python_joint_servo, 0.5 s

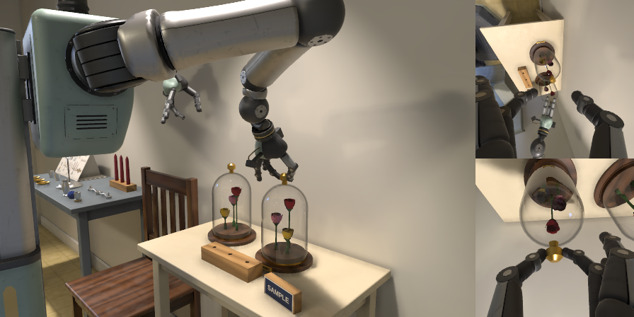R joints 106 38 -113 123 -60 -28 68, 561 -126 259, 54 11 -83, -21 98 0, 22, tips 0 -21 145, 23 77 145, 0 18 146, -23 85 143. L joints 138 77 -110 127 -74 23 -32, 469 278 439, 32 -37 -87, 94 6 32, 54, tips 0 37 145, 23 -101 131, 0 -35 146, -23 -103 129. Torso joints 791. Base. Camera -100 -867 465, 55 82 -15, 83 -56 -1
right.servo_j([1.845, 0.670, -1.971, 2.140, -1.055, -0.490, 1.180])
right.gripper.move(0.022)
right.move_thumb(0.000, -0.021, 0.145)
right.move_index(0.023, 0.077, 0.145)
right.move_middle(0.000, 0.018, 0.146)
right.move_ring(-0.023, 0.085, 0.143)
left.servo_j([2.406, 1.336, -1.926, 2.211, -1.287, 0.393, -0.566])
left.gripper.move(0.054)
left.move_thumb(0.000, 0.037, 0.145)
left.move_index(0.023, -0.101, 0.131)
left.move_middle(0.000, -0.035, 0.146)
left.move_ring(-0.023, -0.103, 0.129)
torso.move(0.791)
base.move(0.000, 0.000, 0.000)

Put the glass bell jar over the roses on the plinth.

right.servo_j([1.843, 0.669, -1.972, 2.139, -1.053, -0.490, 1.179])
right.gripper.move(0.028)
right.move_thumb(0.000, -0.026, 0.144)
right.move_index(0.023, 0.081, 0.144)
right.move_middle(0.000, 0.023, 0.146)
right.move_ring(-0.023, 0.087, 0.142)
left.servo_j([2.405, 1.335, -1.926, 2.209, -1.287, 0.393, -0.567])
left.gripper.move(0.055)
left.move_index(0.023, -0.103, 0.128)
left.move_middle(0.000, -0.036, 0.146)
left.move_ring(-0.023, -0.102, 0.129)
